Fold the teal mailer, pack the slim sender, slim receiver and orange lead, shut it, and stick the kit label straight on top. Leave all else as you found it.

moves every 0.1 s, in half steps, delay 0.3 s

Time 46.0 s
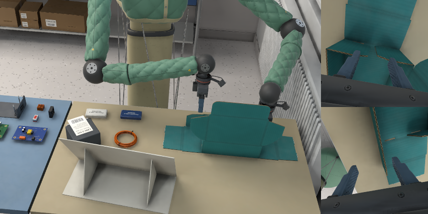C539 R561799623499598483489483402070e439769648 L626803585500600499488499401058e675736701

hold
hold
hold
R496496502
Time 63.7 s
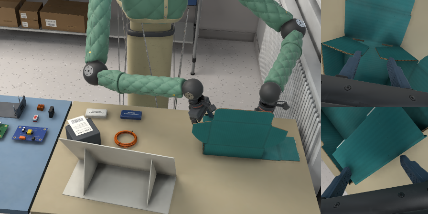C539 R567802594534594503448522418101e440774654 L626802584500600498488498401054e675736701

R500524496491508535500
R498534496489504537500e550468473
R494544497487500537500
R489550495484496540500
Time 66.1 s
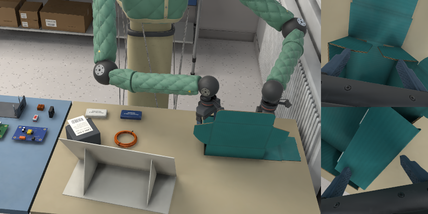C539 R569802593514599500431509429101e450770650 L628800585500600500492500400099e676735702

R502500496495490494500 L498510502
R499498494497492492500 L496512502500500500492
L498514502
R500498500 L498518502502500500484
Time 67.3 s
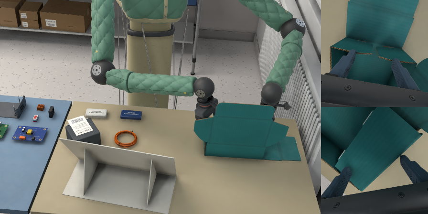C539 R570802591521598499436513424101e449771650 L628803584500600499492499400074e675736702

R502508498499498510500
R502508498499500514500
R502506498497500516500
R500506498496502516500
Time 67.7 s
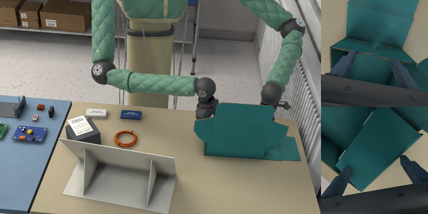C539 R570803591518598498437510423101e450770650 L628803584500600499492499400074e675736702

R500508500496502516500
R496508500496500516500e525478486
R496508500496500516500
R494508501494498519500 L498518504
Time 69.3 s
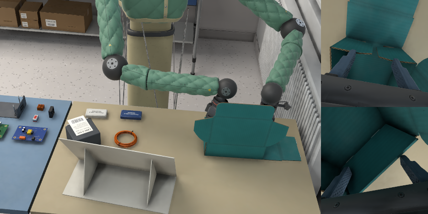C539 R568807590468592476456464418101e464756640 L628803584500600499492499400074e675736702

R513498493502464500500
R516502495506466497500e497482486
R512510499514474495500
R510518499522482494500
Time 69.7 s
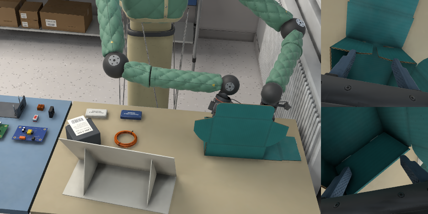C539 R571804588469587462479455413100e465751636 L628803584500600499492499400074e675736702

R510524499529490491500
R508528499535494489500
R506528501537496491500
R506528503535498491500
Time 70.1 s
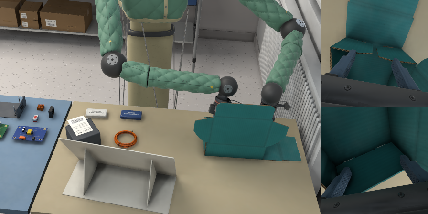C539 R574808588479593469493466406100e463749634 L628803584500600499492499400074e675736702

R506526503535500493500 L498520504
R502526502533500493500 L496524504
R502526502522500494500 L496526504
R500526502 L496530504
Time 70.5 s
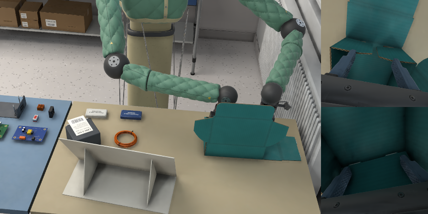C539 R576814588486599494494494400100e465752637 L628803584500600499492499400074e675736702

R498522500500500500500
R496516500
R496512500500496500500
R492516499500490500500
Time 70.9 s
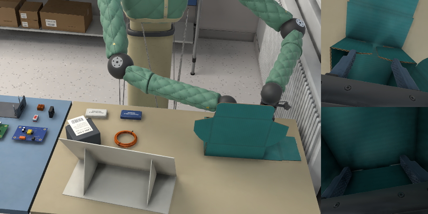C539 R577820588489599508494507400100e469754639 L628803584501600498492498400073e675736702

R488516499502482500500
R484516497504476502500
R482514498504472502500
R482514498504472502500
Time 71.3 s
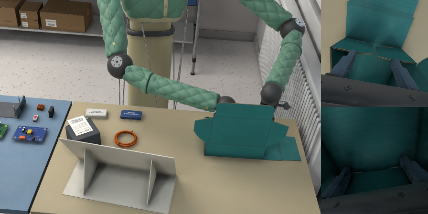C539 R576821588489599505499504400100e469755639 L628803584501600498492498400073e675736701

R482514496506474501500
R482514496506476501500
R484516499504482504500
hold
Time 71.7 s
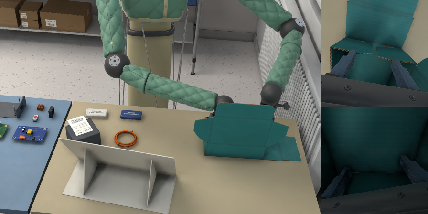C539 R574821587488599502518504402100e466753638 L627803584501600498492498400073e675737701

hold
R488510503504496504500e512494499
R490504501502504504500e512492499
R488492499494512505500
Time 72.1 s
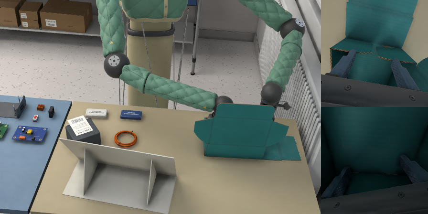C539 R574821586488599502523504403100e466753637 L627803584500600498493498400073e675737701

R482478498485518507500
R482466498479518508500
R482462498479518510500
R482460500479520510500
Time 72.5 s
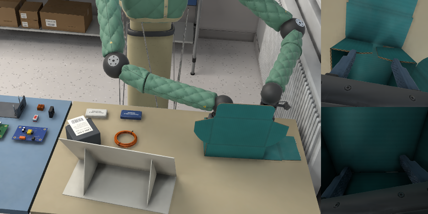C539 R573820586487599499515501401100e465752637 L628803584500600498493498400073e675736701

R484462499477518510500
R486464499475514510500 L493530507504500502500
R490462497473510513500
R493466493473506515500
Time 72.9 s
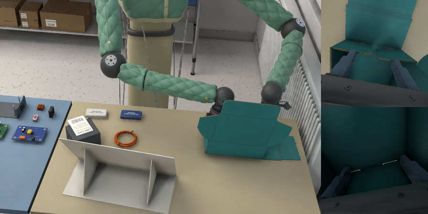C539 R570813585480597484500484401100e462751635 L628803584501600498492498400073e675736702

R493470493473506515500
R492486497483512510500
R488502501494514505500
R490512501
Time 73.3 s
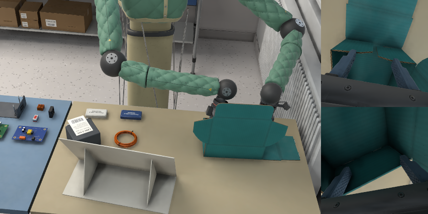C539 R569806583470589466495463407101e462747633 L627803584500600499492499400073e675736701

R490516501500498502500
R490518501500494502500
R490518499500494502500
R488526501502492502500
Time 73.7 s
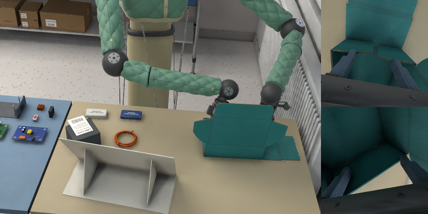C539 R568807583466587464490459409101e464747634 L627803584500600499492499400073e675736701

R488530501504492504500
R486536499506492503500
R486542501e504504502
R486540501e504504502
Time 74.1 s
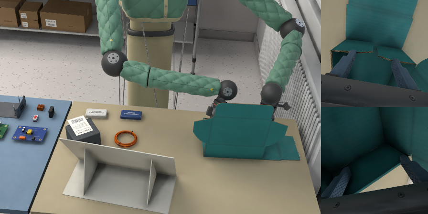C539 R568808583468586461491456410102e464748634 L627803584500600499492499400073e675736701

hold
R486538501
hold
hold
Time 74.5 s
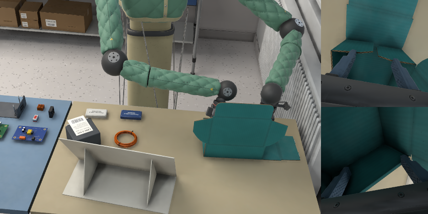C539 R568809583467584458492453412103e464747634 L627803584500600499492499400073e674737701

R488496499518504502500
R496462496518512502500
R520460496514500501500 L497526506
R543478504510484499489 L491522507
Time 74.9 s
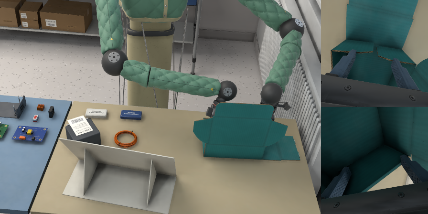C539 R568809583467584458491452412102e464748634 L627803584500600499492499400073e674737700

R537502509511482489500 L489520507
R519516512516486478500 L487516507
R507522511520488472500 L484514505
R507524511520490472500 L486512505
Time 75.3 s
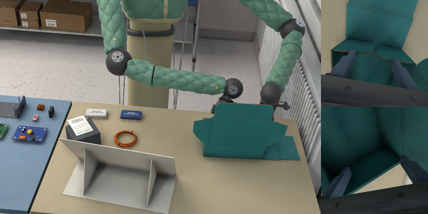C539 R574804582468588464493460409100e469745633 L627803584500600499492499400073e675736701

R507524511520490472500 L490510505
R511524513520490472500
R509526509520492472500
R509524507519494470500e486526517 L499510506
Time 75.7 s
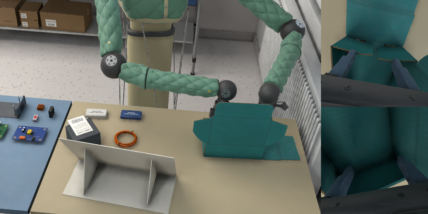C539 R576809584489596475495475403090e462750635 L625803584500600499493499400075e675737701

R509524505519496470500e488524517
R506526503518498474500
R502526504510500483500
R500522504503500494500 L499504506
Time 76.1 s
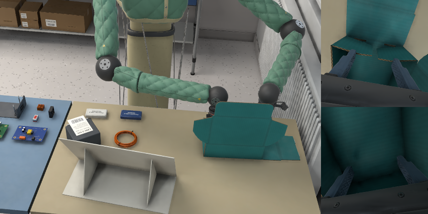C539 R579815585511599490496490401090e456757639 L625803584500600499493500400075e674737701

R500516504 L499478506
R500512502 L506450503500500500525
R496510502 L540456500
R494512503 L576490499
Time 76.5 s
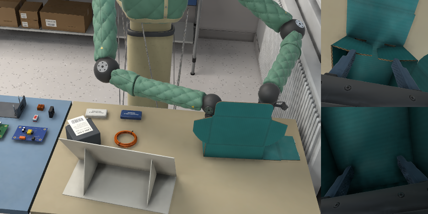C539 R580821586521598497497498400090e454761642 L625803585500600500492500400075e675737701

L596512497500498500500
R496512502 L598520497500496498500
L594528497499494494500
L588532496499490492500
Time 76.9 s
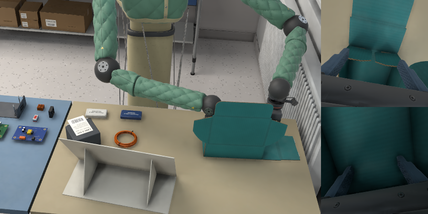C539 R580821586521598498496498400089e454762643 L636797584500600500493500400100e678732703

L590536498499488490500
L590536500497488490500
R494510503496500500500 L588536500497490490500
L584534500499490492500
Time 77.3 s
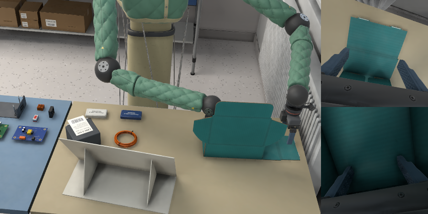C539 R580822586521598499496499400089e454762643 L658805583504600500499500400100e680731706

L550520499499494494500
hold
R496512502 L500510502
hold
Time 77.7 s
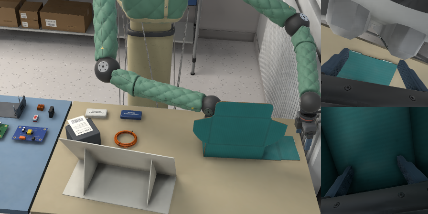C539 R580822586522598498496499400089e454762643 L676811582512599500507499400100e680731707

L496506502e493504487
R496508502 L488492503
R494506503 L478480502
R488506503 L466474503
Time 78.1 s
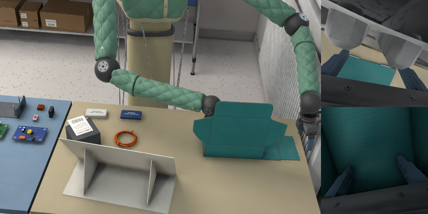C539 R580822586522598499496499400089e454762643 L677812582515599500507499400100e680731707

R480506504 L456480504
R470506503 L452492504
R462506502 L454500502
R458506502 L462508502
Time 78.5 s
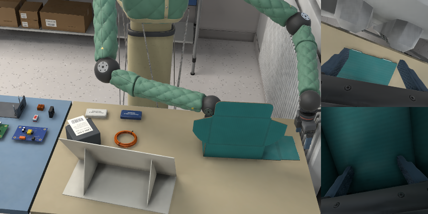C539 R579822586521598499496500400089e453762643 L673809583511599499506499400100e681730707

R458506504 L470514503
R458506504 L480516504
R464508503 L488512505
R470508501 L492506505
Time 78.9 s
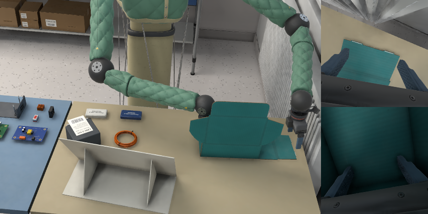C539 R572821586522598498496499400089e447763644 L664811583511599499506499400100e680732707

R476506502
R486510501
R492512503
hold
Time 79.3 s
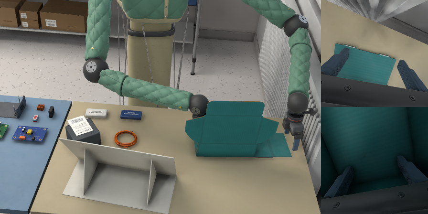C539 R566821587521598498496499400090e441764644 L662813583511599499506499400100e679733707

hold
hold
hold
L498496500
L498494500
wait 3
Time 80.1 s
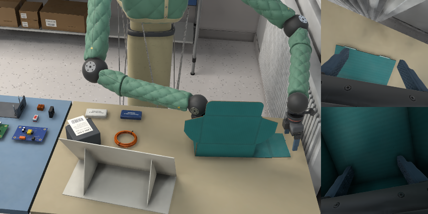C539 R565822587521598499496499400089e440764644 L662813583511599499506499400100e679733706

R496502500 L507496509500498500500
R500492502 L518498516500496500500
R516488503496494498500 L524498520500494500500
R529490505498490498500 L522500520
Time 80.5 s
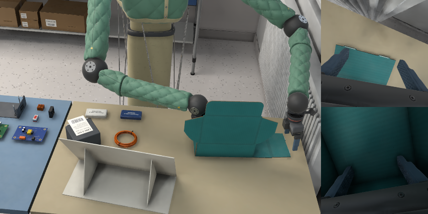C539 R565822587521598499496499400089e440764644 L662813583510599499506499400100e679733706

R523498506 L511518515500498500500
R508508503 L497538506
R498512500 L490538501
R496512500 L488524501
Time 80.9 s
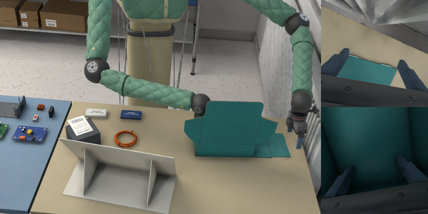C539 R569821587521598498500498400090e442763644 L667814587510599500510499400100e681732710

L492512501
L494508501
L492502501
L490498501
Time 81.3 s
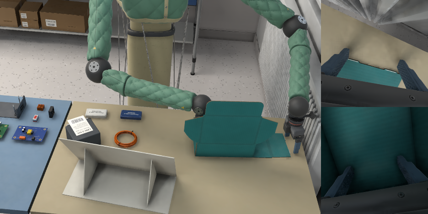C539 R570822587521598499500499400089e444763644 L666822587510599500510499400100e679735709

L488498501
L488496501
L488494501498498500500
L488488501
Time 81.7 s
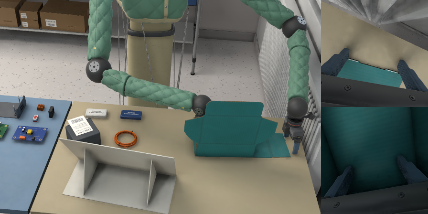C539 R570822587521598500500500400090e444763644 L665822587511599500510499400100e679736709

L488476501
L488466499498498504500
L482462500499502514500
L478462500500506524500
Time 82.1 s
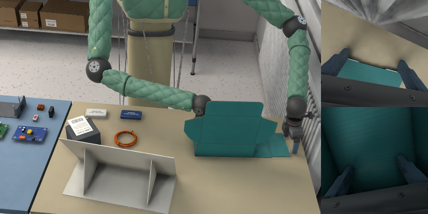C539 R570822587521598500501500400090e444763644 L665821587512599500509499400100e679736709

L478464500500508526500
L480466502500506522500
L480466502500504520500
L480464502498504522500
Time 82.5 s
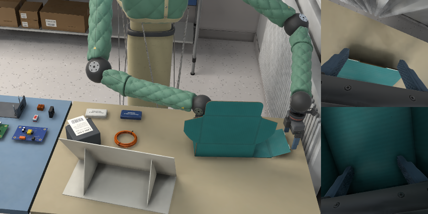C539 R570822587521598500501500400089e444763644 L662814587501600500504500400100e681733710

L474454500499502528500
L466444501499500534500
L458438502500500538500e497500492
L454442502499500536500
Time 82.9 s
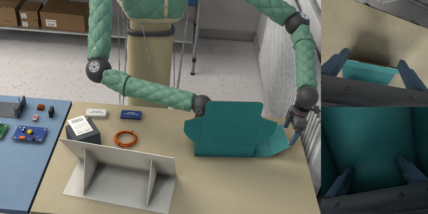C539 R570822587521598500501500400090e444763644 L659807587485599500500500400100e682732712

L450450503501500528500
L446458501500502520500
L438478502
L434502502500500500500
